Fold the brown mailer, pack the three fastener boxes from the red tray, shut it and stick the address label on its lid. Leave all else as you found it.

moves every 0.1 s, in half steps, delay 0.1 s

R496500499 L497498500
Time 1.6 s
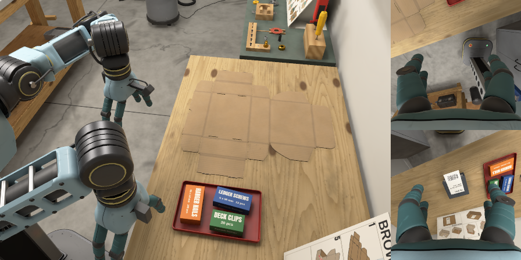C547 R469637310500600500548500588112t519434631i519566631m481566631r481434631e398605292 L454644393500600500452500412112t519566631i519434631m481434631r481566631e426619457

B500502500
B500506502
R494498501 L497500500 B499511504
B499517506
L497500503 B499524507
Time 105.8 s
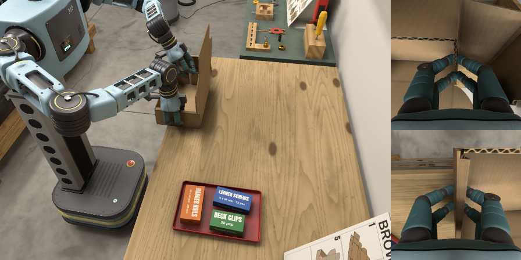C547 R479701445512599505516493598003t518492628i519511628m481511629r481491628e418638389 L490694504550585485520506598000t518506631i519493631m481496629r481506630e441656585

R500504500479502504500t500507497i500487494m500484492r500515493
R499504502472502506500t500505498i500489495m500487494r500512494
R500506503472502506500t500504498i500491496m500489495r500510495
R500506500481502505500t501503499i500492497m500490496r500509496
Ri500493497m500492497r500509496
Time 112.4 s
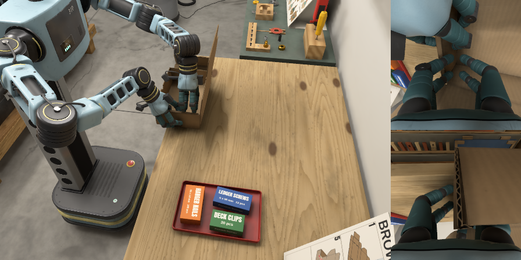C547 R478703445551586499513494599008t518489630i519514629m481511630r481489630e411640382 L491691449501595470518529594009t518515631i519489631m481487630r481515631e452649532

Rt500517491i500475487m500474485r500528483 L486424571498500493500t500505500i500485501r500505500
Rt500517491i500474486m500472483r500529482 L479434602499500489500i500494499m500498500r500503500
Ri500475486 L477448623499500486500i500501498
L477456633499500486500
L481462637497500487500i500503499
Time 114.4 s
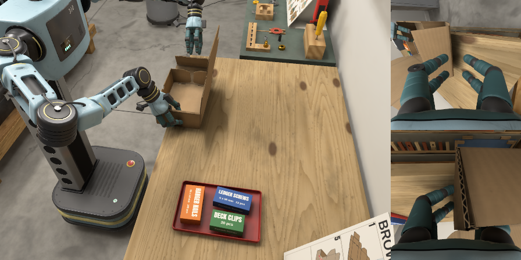C547 R479703446552586498513494599003t518492628i519512628m481510629r481491629e411640382 L494689535496573432519567571026t518521631i519479631m481479631r481521631e426652602

L491570470492500501500
L490542453492500501500
L489510450492500501500
L490490453492500501500
L490478458489502501500
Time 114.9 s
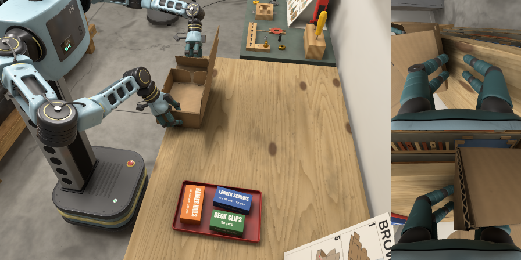C547 R479703446552586498513494599003t518492628i519512628m481510629r481491629e411640382 L493700528495568427518572567025t518521631i519479631m481479631r481521631e426658599

L490476458489502501500
L492476460487502503500
Rt500515492r500529481 L490478458487500503500
L491480457486500501500
L491482457487502500500i500499500
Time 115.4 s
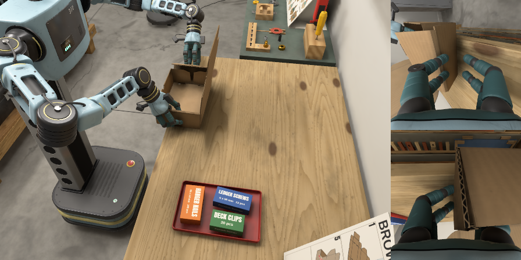C547 R479703446552586498513494599003t518492628i519512628m481510629r481491629e411640382 L492695520493562422518578560025t518521631i519480631m481479631r481521631e427660597

L490486458489502501500
L492486460
L490484461
L492478462503500500500i500498501e510506485
L491480464513498497500i500497501
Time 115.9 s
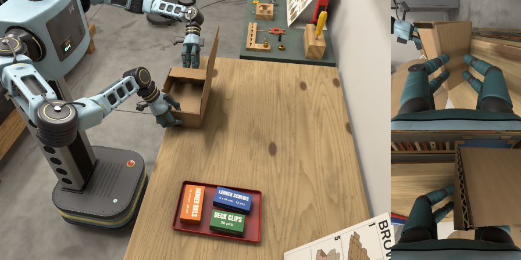C547 R478703445552586498514494599003t518492628i519511628m481510629r481491629e411640382 L490692511492558419518581556023t518521631i519482630m481480631r481521631e428662595

L491486464519496495500t500501500i500493502m500497501r500501500
L491498467525496495500i500490502m500494501
Ri500477487m500474484 L491504470525498495500t500499500i500493503m500495502r500499500
L493508474527498496500t500495499i500499502m500501501r500492498
L493508474529496496500t500492498i500502501m500504500r500488496
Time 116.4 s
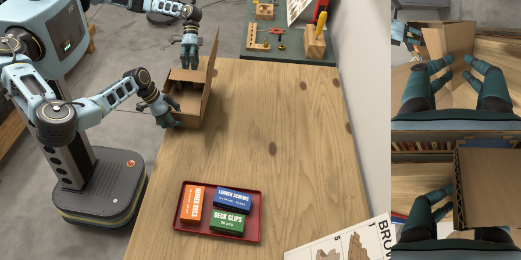C547 R478703444552586497514495599003t518490629i519510628m481509629r481490630e411640382 L490690507495569427519572567014t518521631i519491626m481489627r481521631e431660593

L492510475536496493500t500499500i500487505m500489504r500499500
L493518477542494493500t500503501i500481507m500484506r500504501
L493526477548494492500i500475509m500480507r500506502
Ri500479488m500475485 L492532475550494492500t500501500i500474510m500479508r500502501
Rt500518491i500478487m500474483r500529482 L492540472553494492500t500499500i500471510m500478508
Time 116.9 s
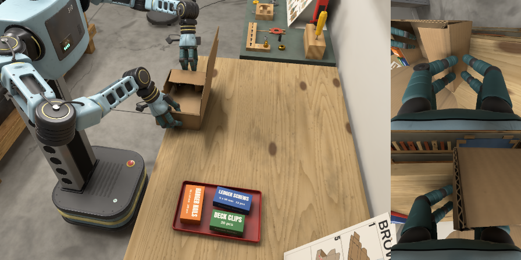C547 R478703444552586497514495599003t518490629i519509628m481509629r481489630e411640382 L489690506501585447520552583008t518519631i519496624m481492626r481518631e436657590

L492548472555494493500t501500500i500467510m500475508r500501500
R503502497500500500500 L503502497499500502500t500500501i500464511m500473509
L504502498486502504500t500501500i500460511m500470510
Li500457510m500468509
Li500462506m500471506
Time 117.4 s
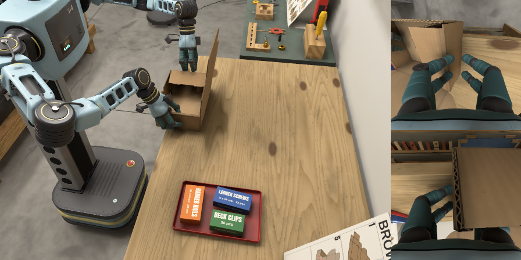C547 R479703443552586496515496599003t518490629i519509628m481508629r481489630e410640382 L490690507503591458519541589015t519519631i519488629m481485630r481519631e440655586

Li500463504m500473504
R498502509 L493504486t500501500i500462501m500473502r500501500
L494506501490502502500i500462500m500473501
L498504519481502505500t500501500r500501500
L498504524471504507500i500465499
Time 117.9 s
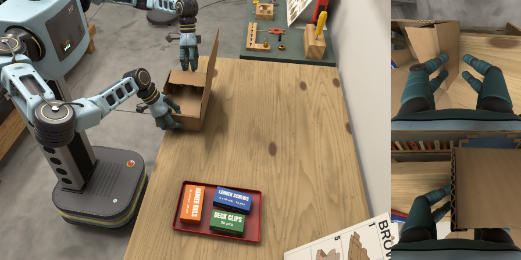C547 R479703442552586495515496599003t518489629i519508628m481507629r481488630e410640382 L490689508503589455520544588027t519520631i519477632m481475633r481520631e439655588

L499500520464504509500i500471499m500482501
L498498509458504510500i500479499m500490500
L497496497454504509500i500486499m500496500
L496498486455504507500i500492500m500502500
L496498476461502507500i500497500m500506499
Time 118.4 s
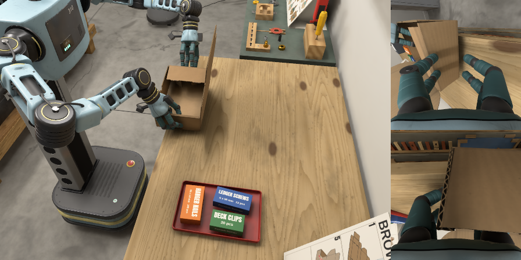C547 R479703443551586496515495599003t518489629i519508627m481506628r481487630e410640382 L490688511496574433519567572044t519521631i519460633m481461634r481521631e433656594

L495502468471502504500i500500501m500509499
L495504462482500503500i500502501m500510499
Rt500519490m500477485r500532480 L494506467i500501501m500510499
Li500498501m500507499
L495508481500498500500i500494502m500503499
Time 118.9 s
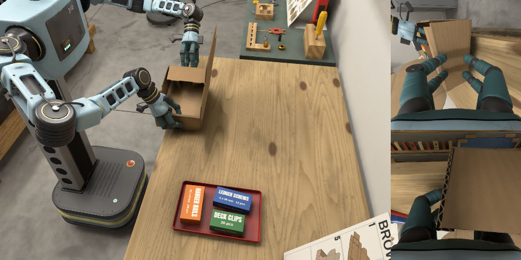C547 R479703443552586496515495599003t519489629i519508627m481506628r481487630e410640382 L490687507493561421519579559026t519521631i519478631m481478631r481521631e431660593

hold
L496506486i500488504m500497501
Li500486505
Li500485505m500494502
Li500483505
